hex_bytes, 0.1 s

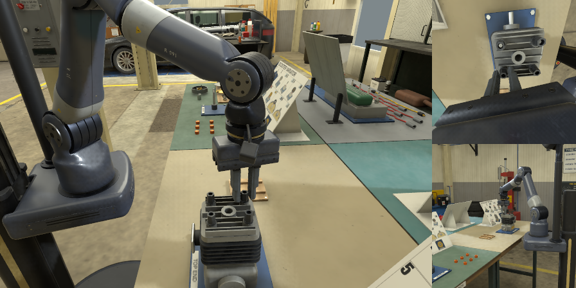R 46 317 406, 0 100 0, -97 0 -24, 20. Base. Camera 505, -1 46 89, 100 3 0

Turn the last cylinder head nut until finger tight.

7FA7FE8037FF8007C1FBA800800800
